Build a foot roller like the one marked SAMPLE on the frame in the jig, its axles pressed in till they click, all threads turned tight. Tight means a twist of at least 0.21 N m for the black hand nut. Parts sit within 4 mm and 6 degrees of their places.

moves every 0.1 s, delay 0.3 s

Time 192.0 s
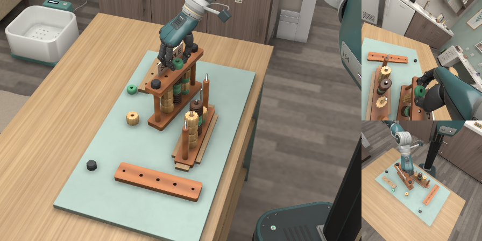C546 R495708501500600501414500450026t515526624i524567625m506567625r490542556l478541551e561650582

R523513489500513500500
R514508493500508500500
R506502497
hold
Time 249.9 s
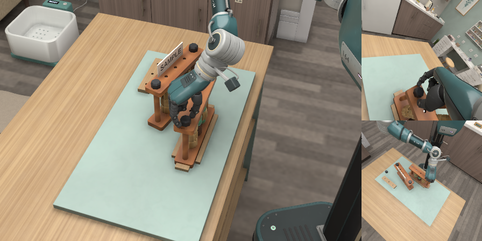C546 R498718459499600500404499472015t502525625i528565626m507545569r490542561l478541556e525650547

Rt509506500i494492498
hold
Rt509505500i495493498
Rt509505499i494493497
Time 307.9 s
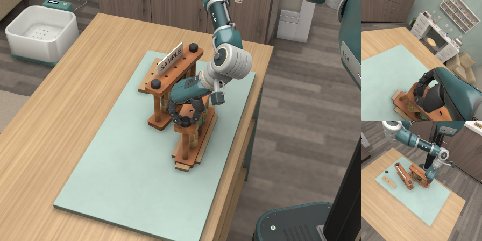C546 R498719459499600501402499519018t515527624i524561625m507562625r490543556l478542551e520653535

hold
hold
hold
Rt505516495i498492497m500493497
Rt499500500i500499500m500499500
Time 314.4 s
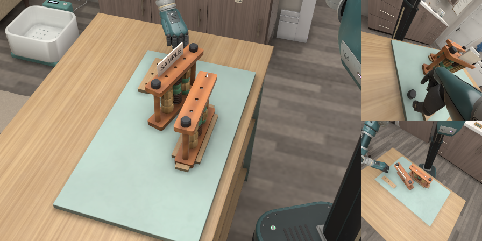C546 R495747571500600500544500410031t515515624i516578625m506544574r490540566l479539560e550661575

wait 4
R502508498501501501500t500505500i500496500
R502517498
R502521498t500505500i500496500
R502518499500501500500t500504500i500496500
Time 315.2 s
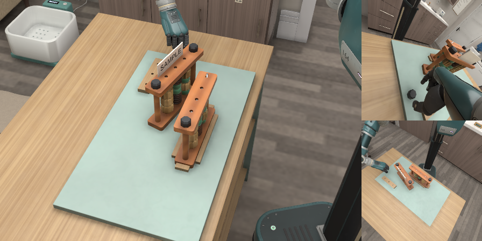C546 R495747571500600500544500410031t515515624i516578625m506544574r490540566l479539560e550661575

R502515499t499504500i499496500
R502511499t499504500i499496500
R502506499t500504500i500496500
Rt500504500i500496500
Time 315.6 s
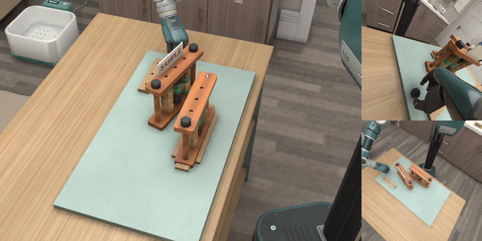C546 R495754571500600501543501410023t516521624i516574625m506544574r490540566l479539560e548665573

Rt500504500i500496500
Rt500504500i500496500
Rt500505500i500496500
Rt500502500i500498500
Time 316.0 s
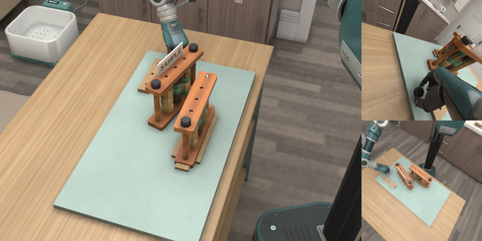C546 R495758571500600501543501410016t515525624i515569625m506543574r490540566l479539560e547667571

Rt501506498i501494498m500500498r500500498l500500498
Rt501508498i501492498m500500497r500500497
R501498498m500500497r500500497l500500497
R501492498t500509498i501492498m500500497r500500497
R501485499m500500497r500500497l501500498
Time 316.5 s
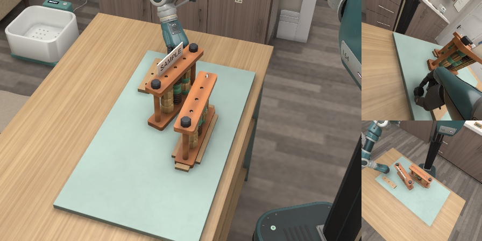C546 R495758571499600501543501410012t515528625i515567625m506543574r490540566l479539559e548667571

R502478499i501491498m500500497r500500497l501501498
R502473498m500500497r500500497l501501498
R503468497
R503463496m500500497r500501497l500500498
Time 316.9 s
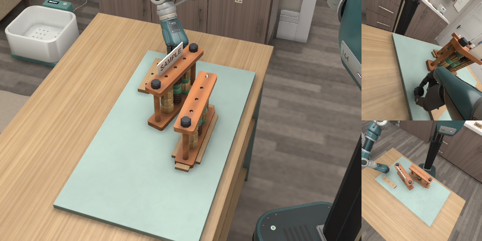C546 R495755571499600501543501410011t515528624i515566625m506544570r490540562l479540556e548666573

R503458493
R504454490m500500497l500500498
R505454487500502500500
R506456484500505500500m500501498r500501499l500501498
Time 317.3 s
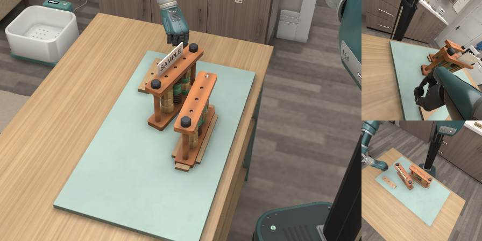C546 R496743570499600501543501410011t515528624i515566625m506544566r490540559l479540554e554660577

R507464482500511500500
R507472483499516500500
R506478483499518500500r499501499
R506480481499519499500
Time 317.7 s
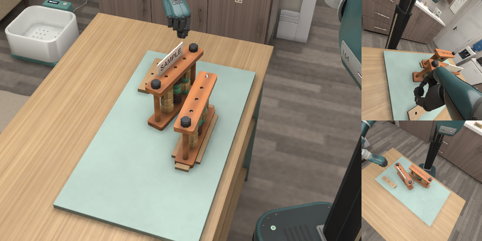C546 R497724565499600501540501408011t515528624i515566625m506544563r490541557l479541552e562654582

R507483478500519499500
R508485477500519500500
R509488476500519500500
R509491475500519500500
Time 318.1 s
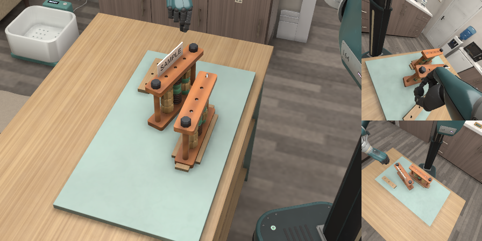C546 R499715558499600501516501401012t515528624i515566625m506545563r490542556l478541551e571653586

R509494474500519500500
R509496473500519500500
R509498473499519500500
R509499473499518500500e515504502
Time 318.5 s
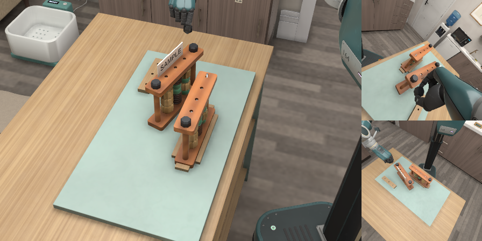C546 R502710549500600501489501401012t515528624i515566625m506545563r490542556l478541551e580653589

R510500473500518500500e513505501
R510500473500519500500e511503501
R509500473500519501500e509500500
R509501473500519500500e507500501
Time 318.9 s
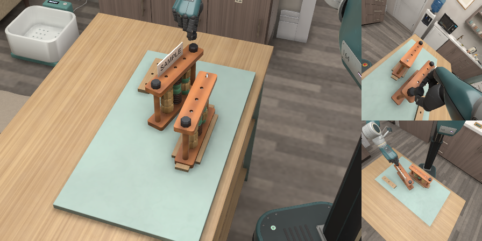C546 R505709538500600501463501407012t515528624i515566625m506545563r490542556l478541551e586653590

R509501472500519500500e502501500
R509500472500519500500
R509500472500519500500
R509501473500519500500
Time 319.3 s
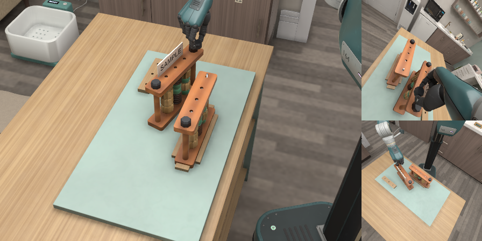C546 R509709527500600501439501420012t515528624i515566625m506545563r490542556l478541551e589654591

R510502473500519500500
R509502474500519500500
R507507477499515500500
R506512482499511501500
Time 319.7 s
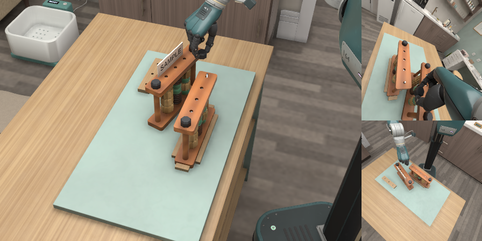C546 R512710516500600501420501440012t515528624i515566625m506545563r490542556l478541551e586654590

R504510490
R503503497500502500500
hold
R501499499
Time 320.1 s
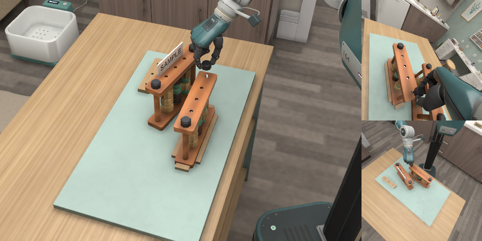C546 R514713507500600500409500458012t515528624i515566625m506545563r490542556l478541551e577653588

hold
hold
hold
hold
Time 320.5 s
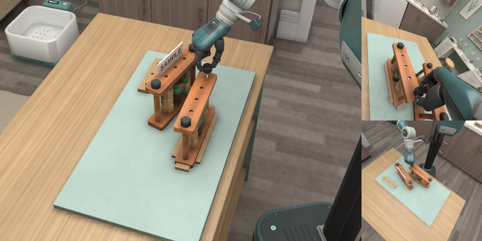C546 R515714506500600500408500460012t515528624i515566625m506545563r490542556l478541551e577653588

hold
R502500499
hold
hold
R501500499
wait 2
R501501499
R501503499
R501505498
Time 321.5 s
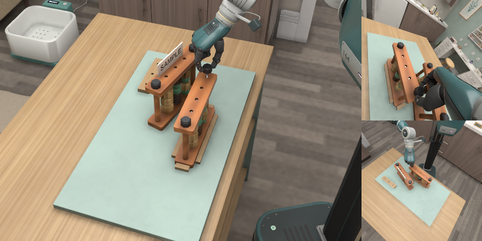C546 R515714506500600500408500460012t515528624i515566625m506545563r490542556l478541551e576653588

R502505498
R502505499
R502505500
R501506500
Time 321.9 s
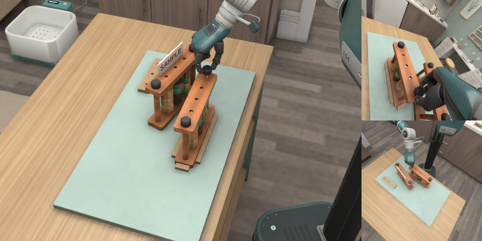C546 R515716506500600500409500460012t515528624i515566625m506545563r490542556l478541551e576654588

R501506499
R501504498
hold
R501499499
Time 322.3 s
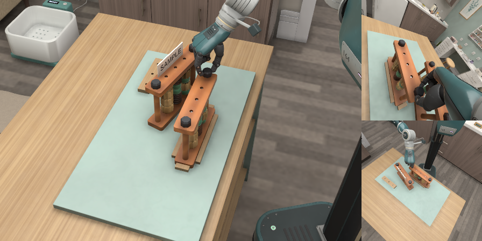C546 R515718506500600500408500460012t515528624i515566625m506545563r490542556l478541551e576654588

hold
hold
R501500499
hold
hold
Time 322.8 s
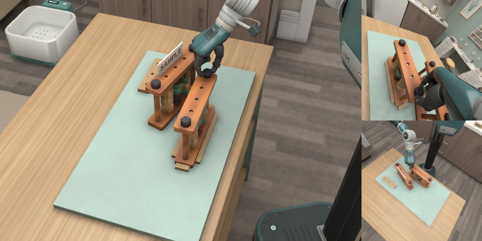C546 R515718506500600500408500460012t515528624i515566625m506545563r490542556l478541551e575654588

Rt501505499i501495499m500500501r500500501l500500501
Rt500496500i500504500m500500502r500499502
Rt498495500i501505500m500500503l500499502
Rt493497500i506503500m500500503r500499502l501499502
Rt487502500i512498500r500500502
Rt485507500i515493500m500500502r500500502l501500502
Rt489509500i510492500
Rt497509500i503492499m500500502r500500501
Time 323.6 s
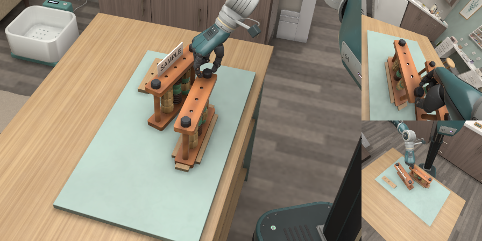C546 R515718506500600500408500460018t510524625i519570625m506545566r490541558l478540553e575654588

Rt505510499i496491498r500500501l500500501
Rt509511499i494490498
Rt509506500i495493499r500500501
Rt509505500i495494498
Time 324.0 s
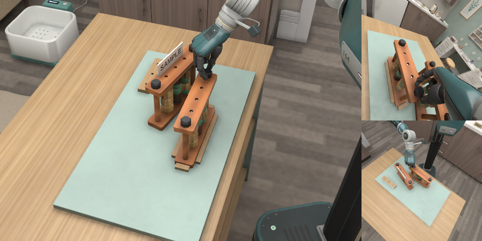C546 R515718506500600500409500460004t498533625i531560625m506545568r490541560l479541555e575654588

Rt510505499i495494497
Rt510505499i494494497m500500501
Rt512506498i494494497
Rt512506498i493494497
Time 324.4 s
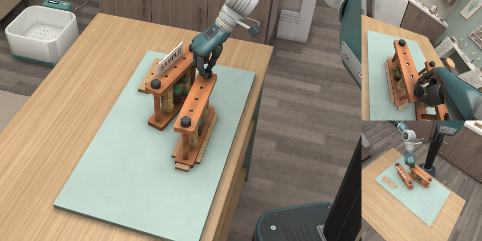C546 R515718506500600500409500460003t501534625i528560626m506545569r490541561l478540555e575654588

Rt512508497i493493497
Rt511509497i494492497r500500501l501500501
Rt509510497i497491498
Rt504500500i498501500
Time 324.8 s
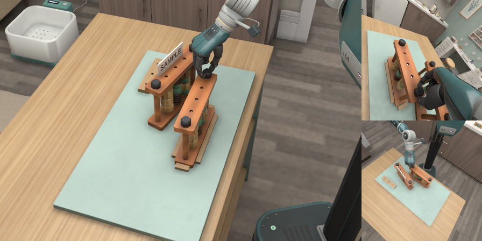C546 R515718506500600500409500460010t508529625i521564625m506545570r490541561l478540555e575654588

Rt503497500i499504500
Rt502496500i499505500
Rt497497500i503503500
Rt489500500i510500500
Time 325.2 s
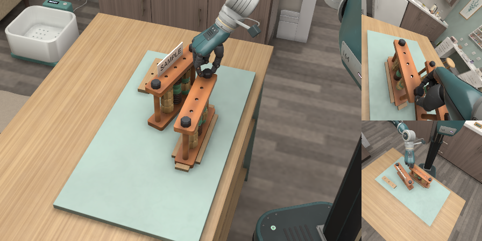C546 R515718506500600500409500460013t515527625i515566625m506545570r490541562l479540556e575654588

Rt483505500i515495500
Rt485508500i514492500
Rt493509500i507492500
Rt502510500i499491499
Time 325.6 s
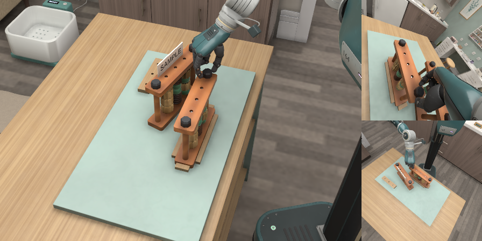C546 R515718506500600500409500460017t509524625i522569625m506545570r490542562l479540556e575654588

Rt508511499i494489498
Rt509507500i494492498
Rt509506499
Rt509505499i495494497
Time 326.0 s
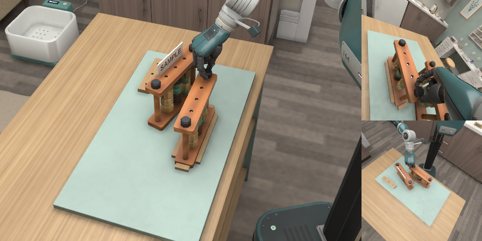C546 R515718506500600500408500460003t499534625i531559625m506545570r490542562l479540556e575654588

Rt510506499i494494497
Rt511506498i493495497
Rt512506498i493494497
Rt512508497i493493497
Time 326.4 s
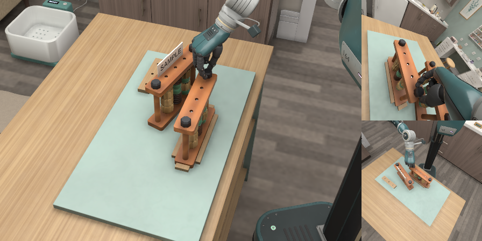C546 R515718506500600500409500460005t502532625i528560625m506545570r490542562l479540556e575654588

Rt511509497i494492497
Rt509510497i496491498
Rt504500500i497501500
Rt503498500i499503500
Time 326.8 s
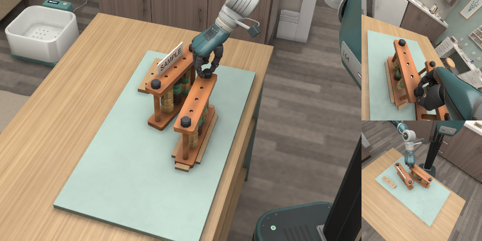C546 R515719506500600500409500460011t511528625i519565625m506545570r490542562l479540556e575654588

Rt502496500i499505500
Rt499497500i501504500
Rt492499500i507501500
Rt485503500i513496500
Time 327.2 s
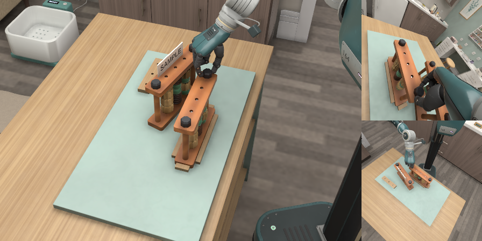C546 R515718506500600500409500460015t516526625i515567625m507545570r490542562l479540556e575654588

Rt483507500i515492500
Rt489509500i510492500
Rt498510499i502492499
Rt507511499i496490498
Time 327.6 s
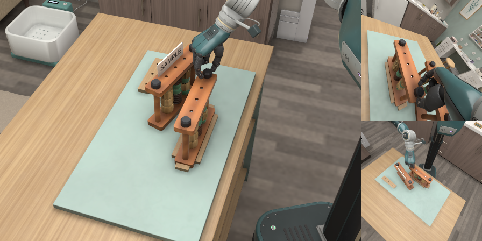C546 R515718506500600500409500460016t505525625i525568626m506545570r490542562l479540556e575654588

Rt509510499i494490497
Rt509506500i495493498
Rt509505500i495494498
Rt510505499i494494497
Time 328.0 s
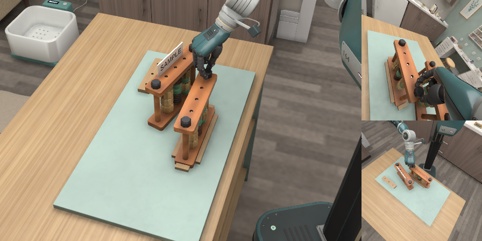C546 R515718506500600500408500460002t500535624i530559625m506545570r490542562l479540556e575654588

Rt511505498i494494497
Rt512506498i493494497
Rt512507498i493493498
Rt511508498i493493498
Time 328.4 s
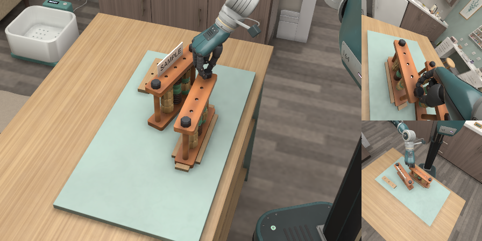C546 R515718506500600500409500460005t502532625i526561625m506545570r490542562l479540556e575654588

Rt510510497
Rt509510497
Rt504499500i498502500
Rt503496500i499505500
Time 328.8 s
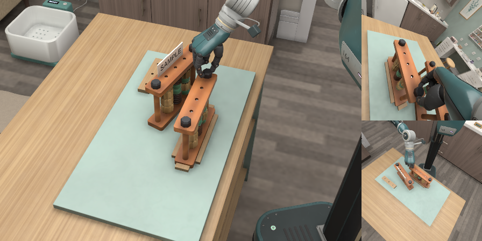C546 R515718506500600500409500460011t511528625i517565626m506545570r490542562l479540556e575654588

Rt501496500i499505500
Rt495497500i504503500
Rt487501500i511499500
Rt483506500i515494500
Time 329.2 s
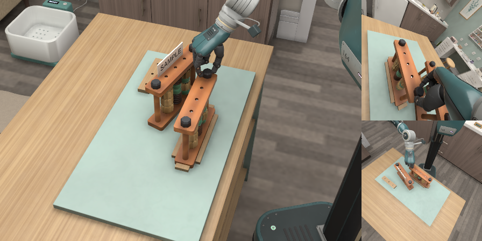C546 R515718506500600500409500460016t516525625i515568626m506545570r490542562l479540556e575654588

Rt486509499i513492499
Rt495509499i505491499
Rt504510499i498491498
Rt508511500i494490498
